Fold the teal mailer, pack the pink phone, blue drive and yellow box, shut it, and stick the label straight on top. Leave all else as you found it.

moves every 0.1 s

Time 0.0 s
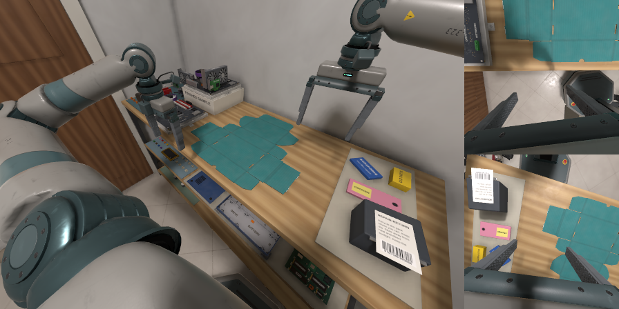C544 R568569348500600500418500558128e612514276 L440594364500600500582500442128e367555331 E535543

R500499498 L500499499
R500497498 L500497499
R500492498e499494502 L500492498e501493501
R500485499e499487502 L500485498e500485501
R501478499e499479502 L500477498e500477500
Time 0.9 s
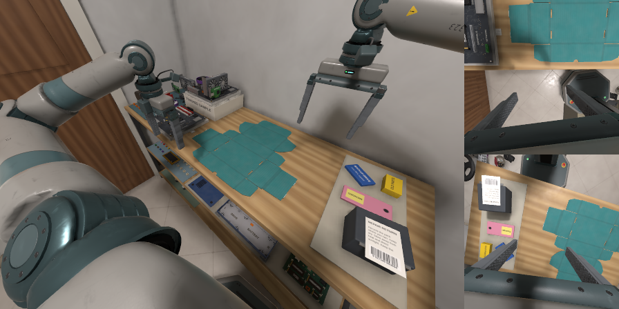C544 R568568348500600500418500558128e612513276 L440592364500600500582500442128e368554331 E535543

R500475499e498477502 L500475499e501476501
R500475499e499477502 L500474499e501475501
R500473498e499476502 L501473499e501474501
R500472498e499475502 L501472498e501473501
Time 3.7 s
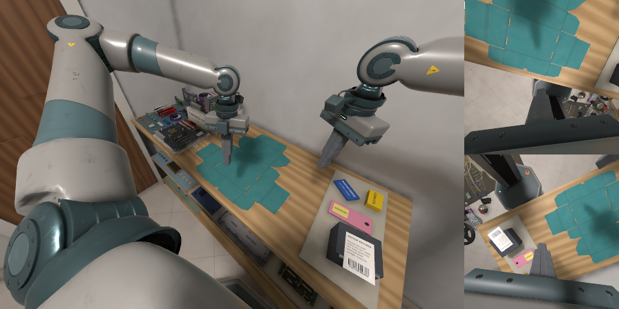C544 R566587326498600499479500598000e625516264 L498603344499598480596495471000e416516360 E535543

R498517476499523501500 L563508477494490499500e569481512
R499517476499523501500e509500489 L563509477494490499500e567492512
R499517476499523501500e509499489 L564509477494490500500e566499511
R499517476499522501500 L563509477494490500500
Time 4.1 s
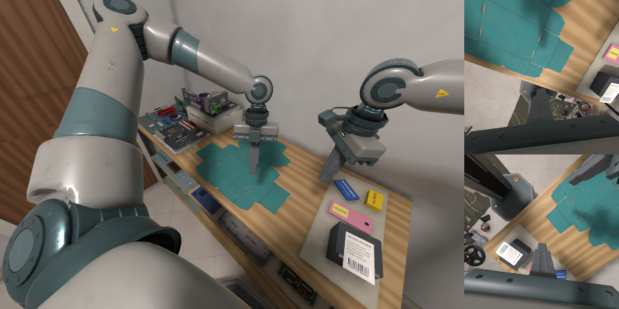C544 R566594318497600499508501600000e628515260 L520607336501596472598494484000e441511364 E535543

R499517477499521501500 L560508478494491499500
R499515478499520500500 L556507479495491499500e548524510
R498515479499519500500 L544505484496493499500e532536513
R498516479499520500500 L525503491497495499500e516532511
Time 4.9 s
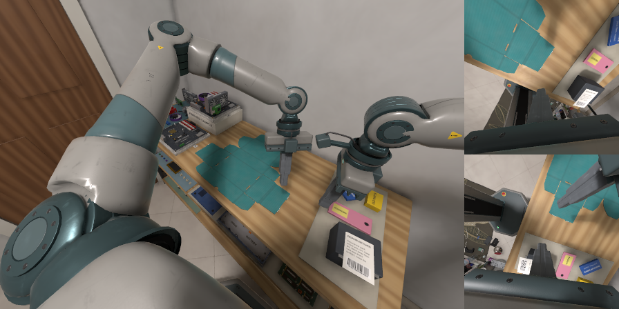C544 R565604306496600498548503588000e632515256 L543610328505594465600493497000e460521368 E535543

hold
hold
hold
hold
R499498498 L499498498
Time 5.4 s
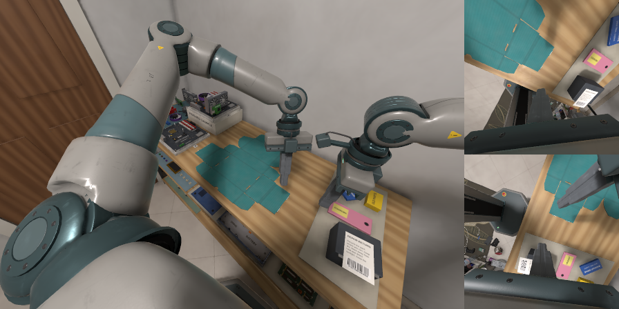C544 R565604306496600498548504588000e631515256 L543610328505594465600493497000e460521368 E535543

L499498498
L499498498
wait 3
L499499499
L498499501501500500500
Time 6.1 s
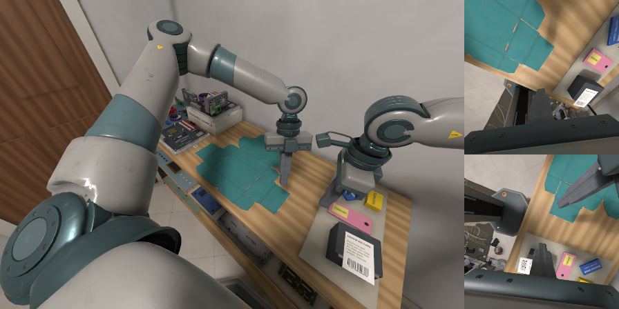C544 R565604306496600498548504588000e631515256 L543610328505594465600493497000e460520368 E535543

L497498504501499500500
L496497508502498500500
L494496511502497501500
L492496514503497501500e493492497
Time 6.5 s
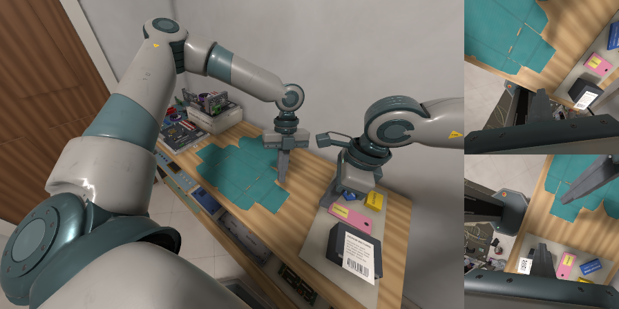C544 R565604306496600498548504588000e631515256 L541609331506594467600494499000e458519368 E535543

L490495517503496501500e492490496
L489493520504496501500
L487492522505495501500
L485491525505494502500e486488495
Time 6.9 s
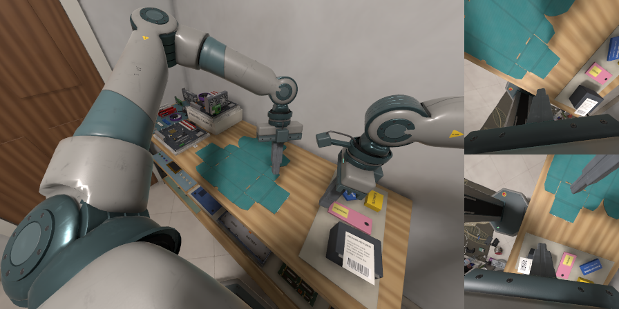C544 R565604306496600498548504588000e631515256 L537607339506596472600495505000e453515366 E535543

L482490528505493502500e483486494
L480489530505493502500e482484493
L477487531506492502500e479484492
L475486532506491502500e477484491
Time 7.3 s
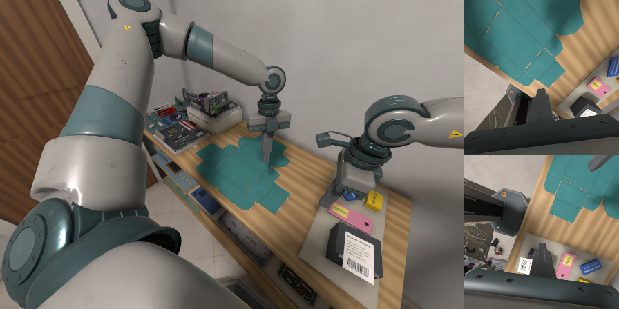C544 R565604306496600498548504588000e632515256 L529603350506598479599496514000e446509364 E535543

L472485533506491501500e475485489
L470483534506490501500e474485488
L467482534506490501500e472485487
L465481534506489501500e471486486
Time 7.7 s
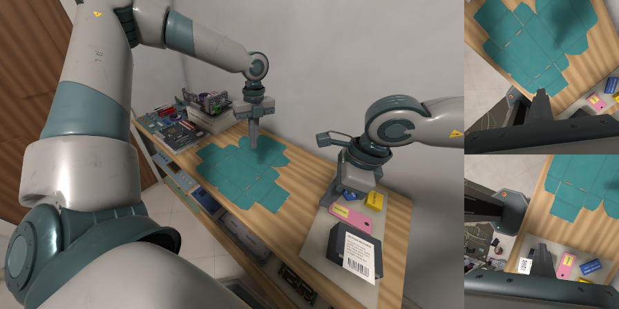C544 R565604306496600498548504588000e632515256 L518597363508599487596496526000e435503359 E535543

L462481534505488501500e470487485
L460481533505487501500e469488484
L458481531505487501500e467490483
L456481529504487500500e466492483
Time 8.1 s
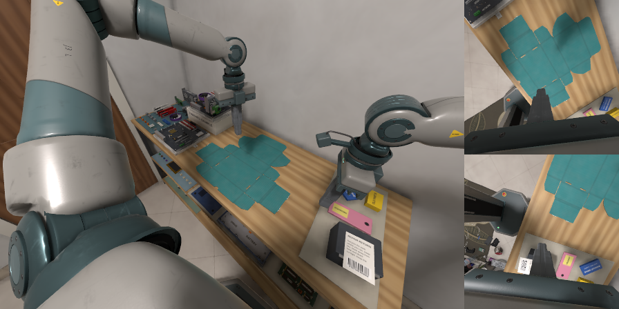C544 R565604306496600498548504588000e632515256 L503591376509599494591494541000e422499353 E535543

L454482527504487499500e465495482
L452483525503487499500e464497481
L451485522503486499500e465499480
L451486519502486498500e465502480
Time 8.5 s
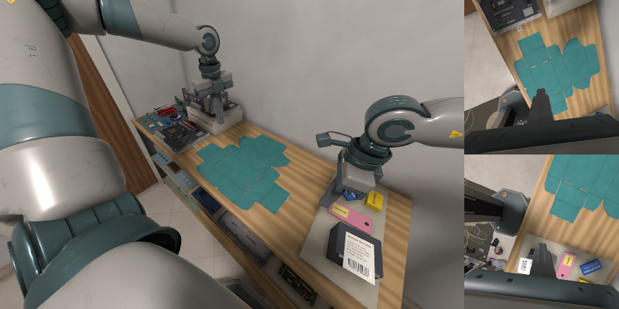C544 R565604306496600498548504588000e632515256 L486585385512599499582490556000e407498345 E535543

L451489516501486498500e465505480
L452492513500487497500e465508481
L453495511499487497500e466511482
L455498508499488496500e467514482
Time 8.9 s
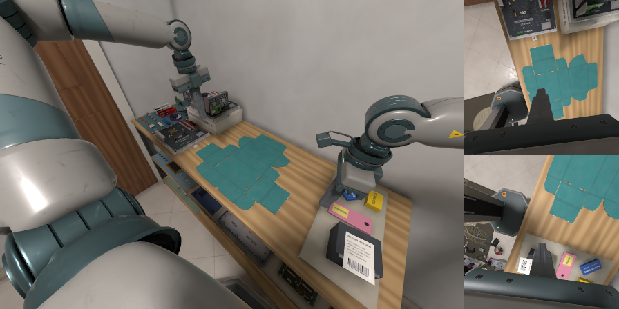C544 R565604306496600498548504588000e632515256 L468583391517599501571487569000e393502337 E535543

L457502505498488496500e468518483
L460505503498489495500e470520484
L463508501497489495500e472522486
L467511500496490495500e475525488
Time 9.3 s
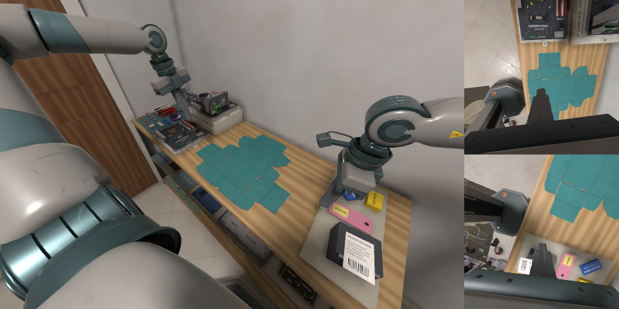C544 R565604306496600498548504588000e632515256 L454585392524597501560484579000e380510331 E535543

L472515498496491495500e477528490
L476517497495493494500
L481519495495494494500e481531494
L486520495495494494500e485531497
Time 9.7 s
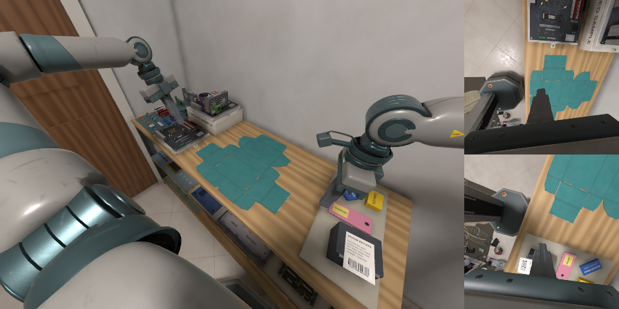C544 R565604306496600498548504588000e632515256 L445592392532595497551485585000e371521327 E535543

L491522494494495494500e487534499
L496523494494496494500e490536502
L501523493494498494500e493537505
L505522493494499494500e495537506
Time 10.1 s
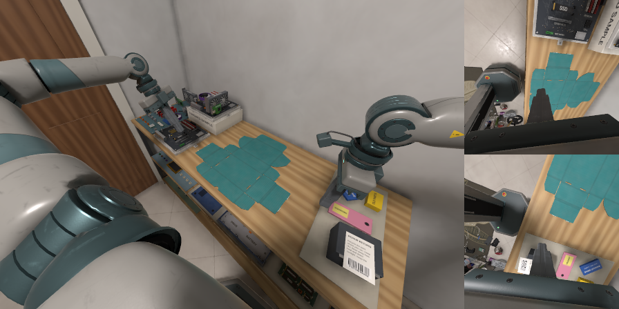C544 R565604306496600498548504588000e632515256 L444601390540591492545488588000e367532326 E535543

L509522493494500494500e498536508
L513521494495500495500e501535510
L516520494495501496500e503534511
L519518494495502496500e507532515
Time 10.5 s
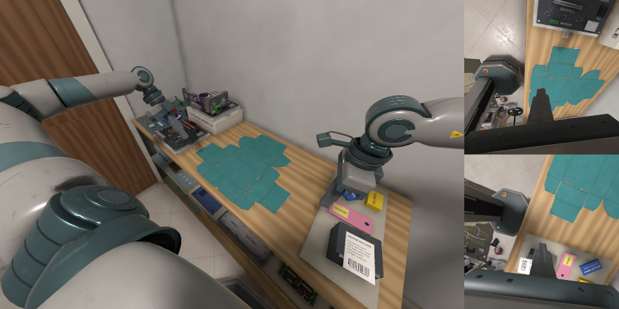C544 R565604306496600498548504588000e632515256 L449609388546587486545491589000e367544329 E535543

L521516494495503496500e509529516
L522515495495504496500
L523513495496504497500
L524511495497504498500
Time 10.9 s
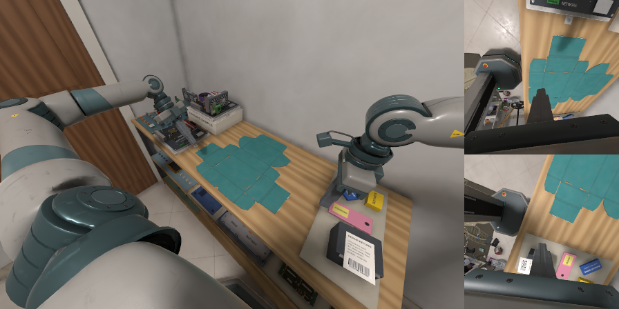C544 R565603306496600498548504588000e632515256 L457614387549584478549494587000e370553334 E535543

Re499501502 L525509495497504498500e515518517
L525507495497505498500e515514518
L526506495497505498500e518513519
L527505495498506499500e518511519
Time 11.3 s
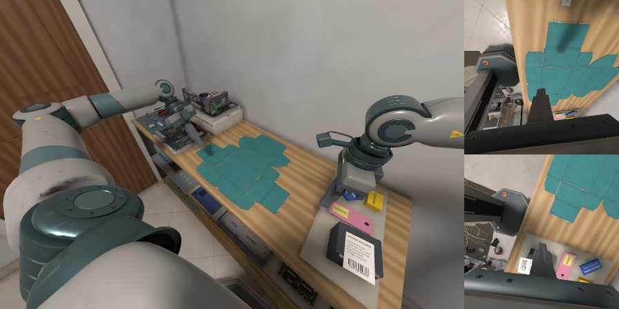C544 R565604306496600498548504588000e632515256 L466618386550582472554496584000e375559340 E535543

L524504496498505500500e518508518
L522501497499505500500e518506517
L520500496499505500500e517504516
L519500496500505501500e517504515
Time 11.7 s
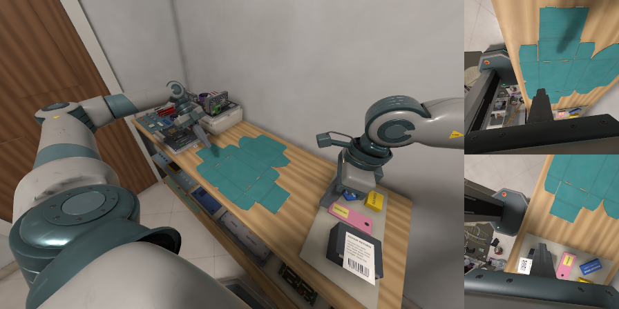C544 R565604306496600498548504588000e632515256 L474619385547582467560498580000e381561345 E535543

L518499497500504501500e516501514
L517499498500504501500e516499514
L515498498500504501500e516500513
L514497498500504501500e515499512
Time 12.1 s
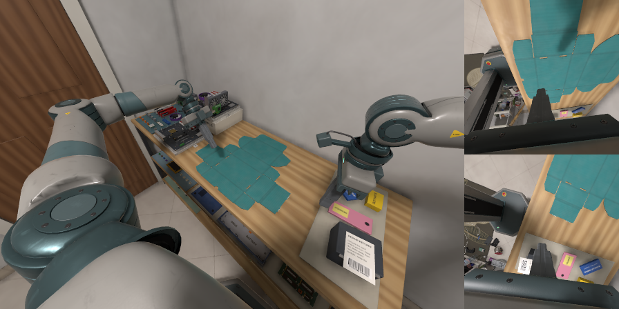C544 R565604306496600498548504588000e632515256 L480618384544582464564499577000e386561350 E535543

L512497498500503501500e514498511
L511498498501503501500e512498509
L510497498501503501500e512498509
L508497498501502501500e509497507
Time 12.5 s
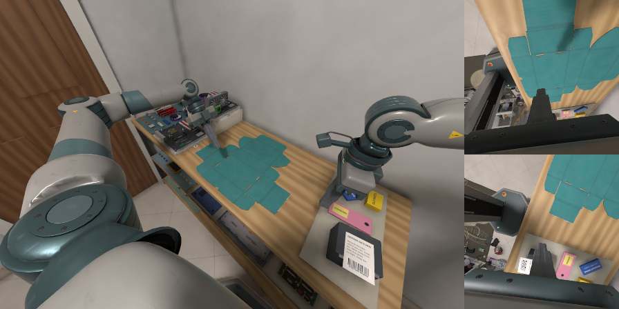C544 R565604306496600498548504588000e632515256 L484618384542583463567499574000e390561353 E535543

L507497498501502501500
L505497498
L505497499500501501500
L503498499500501501500
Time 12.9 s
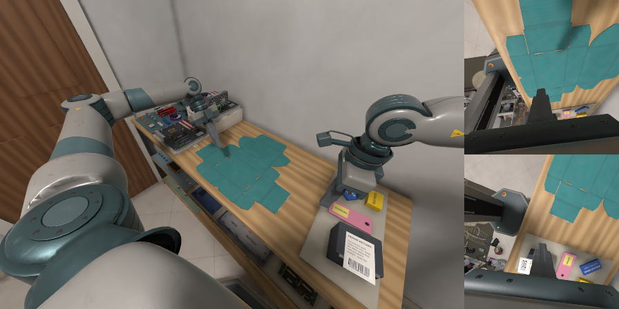C544 R565603306496600498548504588000e632515256 L485617384540584463568500573000e392559355 E535543

hold
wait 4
L501499498
L502498498
hold
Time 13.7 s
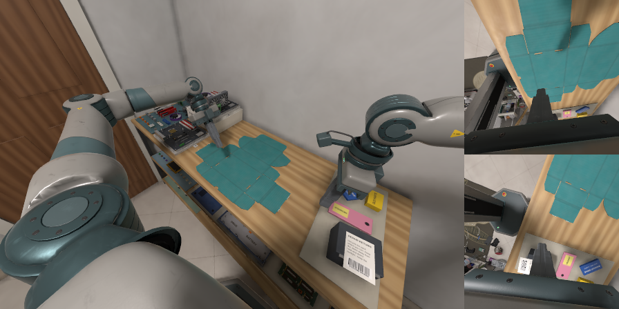C544 R565603306496600498548504588000e632515256 L486617384540584463568500573000e393559355 E535543

hold
hold
R500506490500508500500 L513505498
R500513482500516501500 L526512497
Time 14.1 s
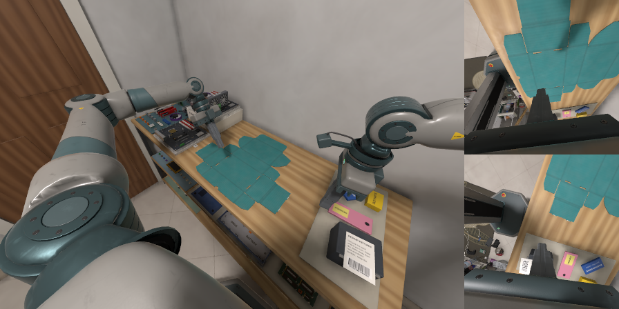C544 R565605304496600498553504585000e633515255 L489618384540584463568500573000e394560356 E535543

R500518477499521501500 L536517496e525505515
R500519476499522501500 L538517497
R499519476499522500500 L537516497
R498519476499523500500e504502496 L536516497
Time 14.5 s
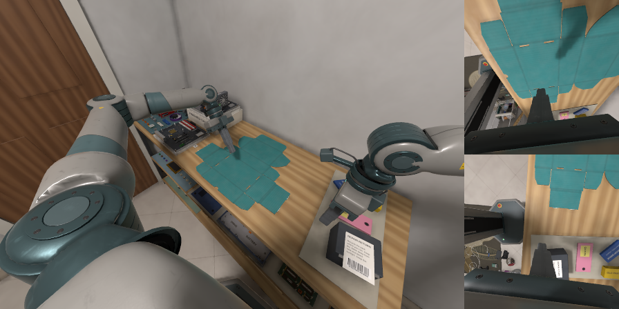C544 R565612296495600498574505567000e635517253 L502625383540584462569500573000e403562361 E535543

R498518476499523500500e504503496 L536516496
R499518476499523501500e504504495 L537517496
R499518476499522501500 L537517496
R500517477499521501500 L535516497
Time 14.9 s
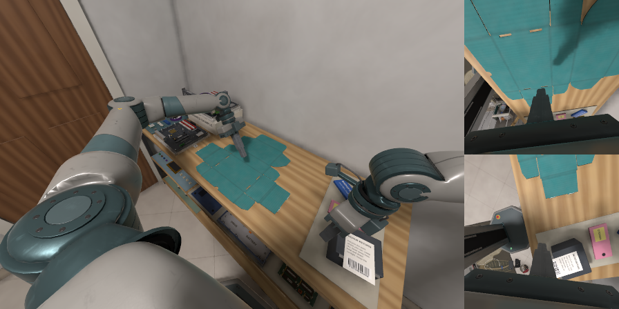C544 R564619288494600499590506543000e636517251 L515632382540584462569500573000e413566366 E535543

R499512484499514500500 L524510498501500500500
R499505492499507500500
hold
hold
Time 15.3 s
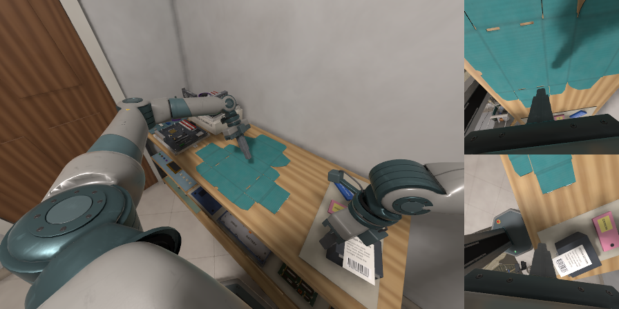C544 R564621285494600498594507534000e637519251 L520634382539584463569500573000e418567367 E535543

hold
hold
hold
R501500498
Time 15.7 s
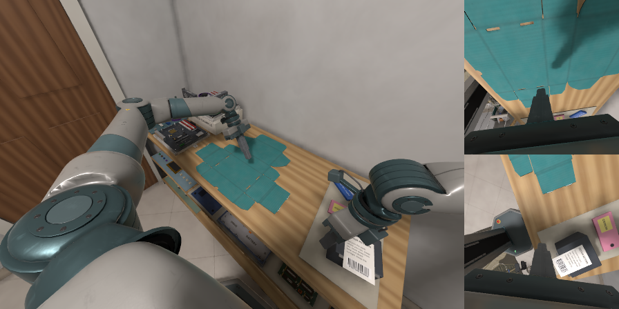C544 R564621285493600498594507534000e637519251 L520634382540584463569500573000e418567367 E535543

R502500498
hold
hold
hold
L501499498
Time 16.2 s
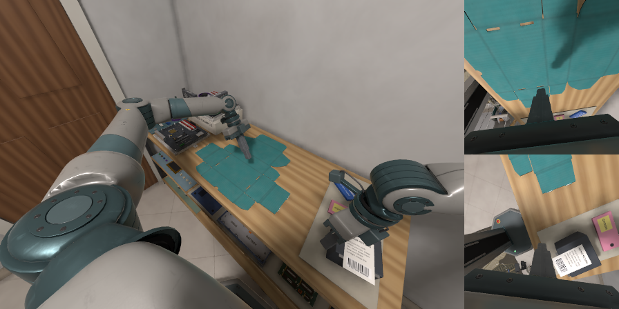C544 R564622285494600498594507534000e637519250 L520634382540584463569500573000e418567367 E535543

L502499498
L504498496 B501502502
L507498495500501500500 B501503504
L509499495 B501504505
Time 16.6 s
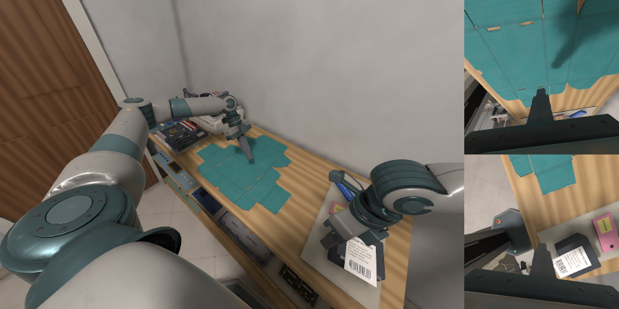C544 R564622285493600498594507534000e637519250 L521634381539584462569500572000e419567368 E535543

L511500493500502500500 B501505506
L514499491500502500500 B502506508
L517499489500502500500 B503507509
L519499488500502500500 B503508510
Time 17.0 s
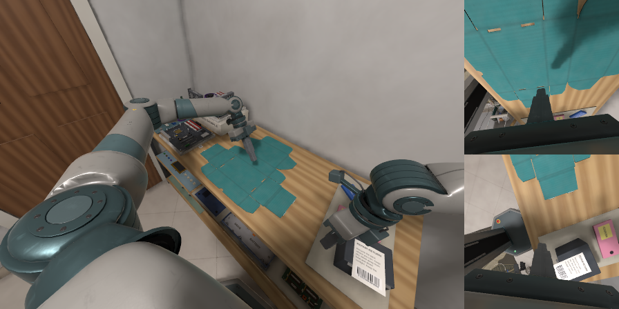C544 R564621285494600498594507534000e637519250 L527634379538584461571500571000e424568369 E535543

L522499486500503500500 B503508512
L523498485500503500500e523499506 B503509513
L526498483500503500500 B503511514
L527498482500503500500 B504512515
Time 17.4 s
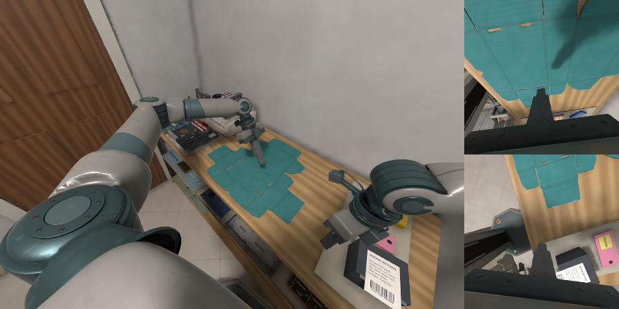C544 R564621285493600498594507534000e637519249 L535634373537584460573501568000e431568371 E535543

L528499480500504500500 B504512516
L530499479500504499500 B504513517
L532499477501504499500 B504513518
L532499476501504500500 B505514519
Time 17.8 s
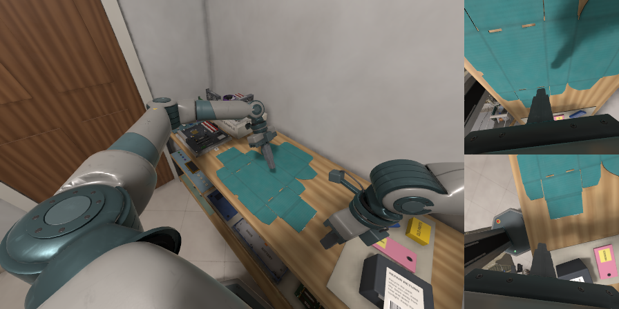C544 R564621285494600498594507534000e638519249 L546634366535584458577500564000e441569372 E535543

L534499475500505500500 B505514519
L535499474500505500500e537500502 B505515519
L535499473500505500500 B505515520
L534498471500504500500 B505516521
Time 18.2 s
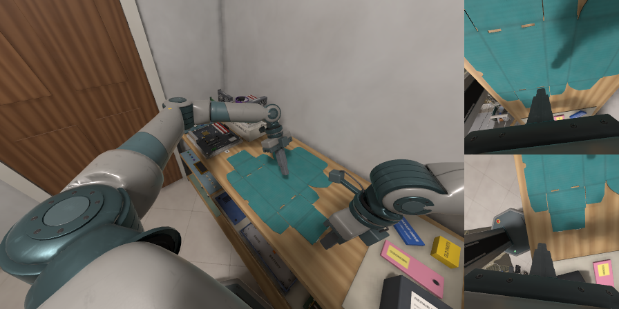C544 R564621285494600498594507534000e637519248 L559634357532584456581500559000e454569373 E535543

L534499470500505500500 B505516521
L534499470500505499500 B505516521
L535499469500505499500 B505516521
L534499468500505500500 B506516522
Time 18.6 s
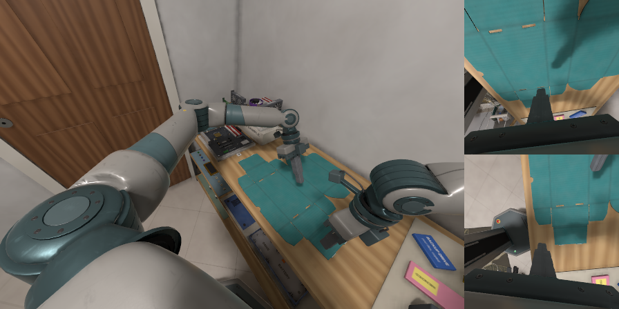C544 R564621285494600498594507534000e638519248 L572634346529584454584500554000e467571371 E535543

L533498468500505500500e541499493 B506516521
L532499468500505500500 B505516521
L532499468501504499500 B505516521
L530499467501504499500 B505515521
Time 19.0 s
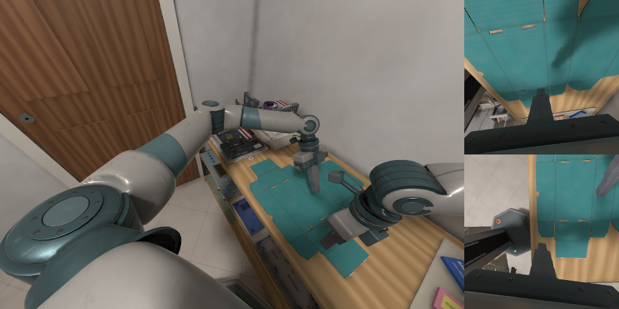C544 R564622285493600498594507534000e637519249 L584634334526584453587500549000e481571369 E535543

L529498468500504500500 B505515520
L528499469500505500500 B505515519
L527499469500505500500 B505514518
L525499470500504499500e534501486 B504513517
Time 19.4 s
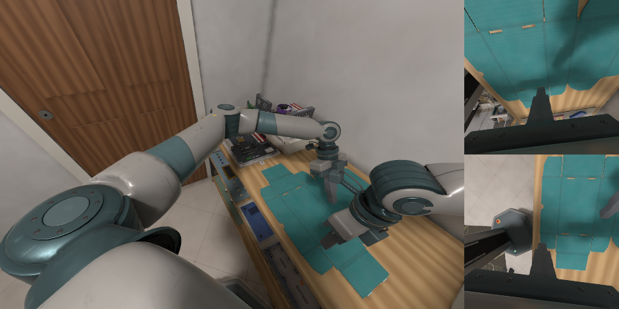C544 R564622285494600498594507534000e637519249 L594634323523584451590500543000e494572364 E535543

L523499470500504499500e532500486 B504513517
L521498472500503499500 B504512516
L520499474500503500500 B504511515
L519499476500503500500 B503510514
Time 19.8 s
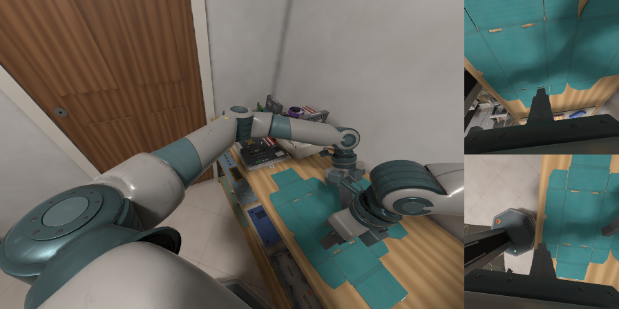C544 R564622285494600498594507534000e637519249 L603634313521584450592500539000e504571360 E535543

L517499477500503500500 B503510513
L514499479500503499500 B503509512
L512499481 B503508510
L511499483501502500500 B502507509
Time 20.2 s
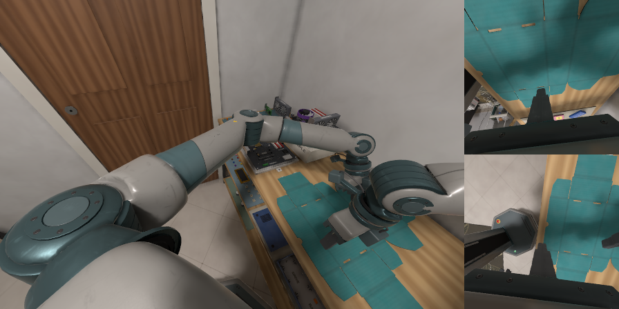C544 R564622285493600498594507534000e637519250 L608634306520584449593500536000e511572355 E535543

L510499485501502500500 B502506508
L508499488 B502504506
L505499490500501500500 B502503505
L504499493 B501503504
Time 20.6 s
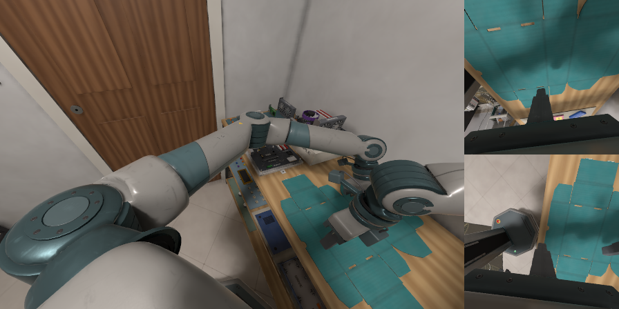C544 R564622285493600498594507534000e637519250 L611634302518584449594500534000e515572352 E535543

L502499495
hold
hold
hold
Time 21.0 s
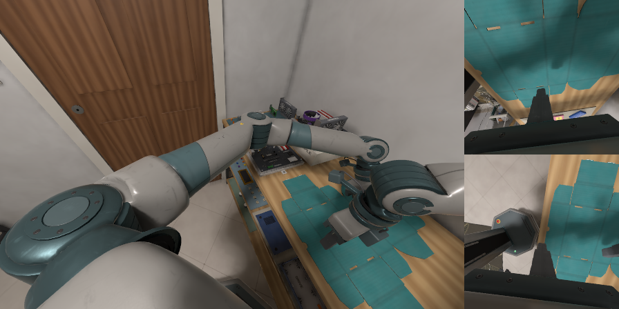C544 R564622285493600498594507534000e636519251 L612634301518584449594500534000e516572352 E535543

hold
hold
hold
E489501
E465504
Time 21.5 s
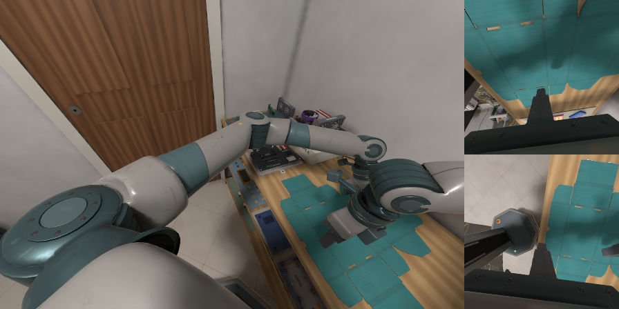C544 R563622286493600498593507536000e636519254 L610634304519584450593500536000e513572352 E534544

E433508
E400512
E375514
E362516
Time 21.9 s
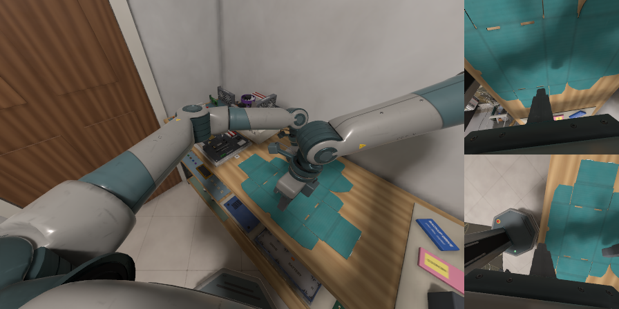C547 R533621308495600495569507572000e613518309 L569633343539584462570500572000e460571347 E509546

E363516
E377514
E404511
E439507
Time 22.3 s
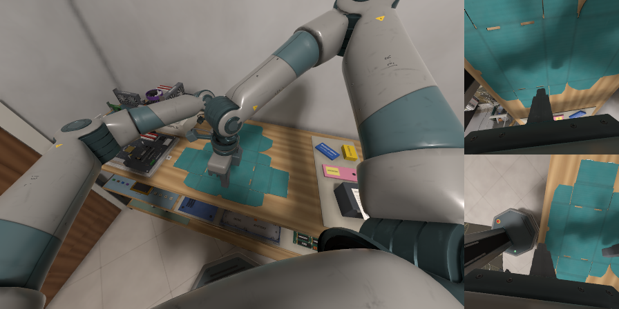C550 R490619315498600493525507596000e560517355 L504632363552584486525500597000e408570313 E480550

hold
hold
hold
hold
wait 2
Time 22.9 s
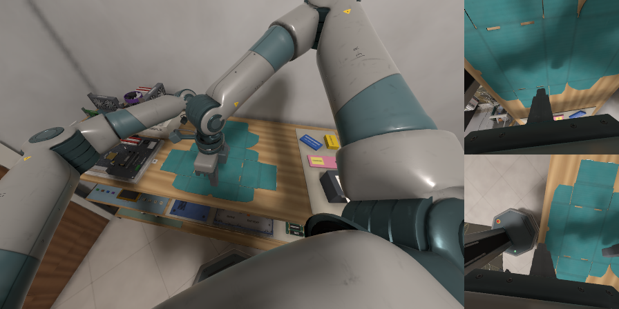C551 R485619314498600493519507598000e551517359 L495632363553584490519500598000e402570307 E476550

R499513497501500500500 L502519498
R498527495502500499500 L503538498
R497537494503500499500 L503549498500501499500
R496538494503500499500e475526506 L501543499
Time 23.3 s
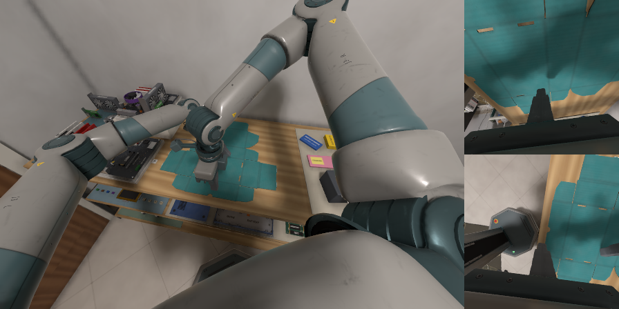C551 R484627313499600495519505598000e546522361 L496642363553584489519500598000e404577306 E476550

R497538494503500500500e477527505 L500531498
R498537495503501500500e479529504 L500520498
R499537496503501500500e482531504 L500513498
R500536497503500500500 L500513498
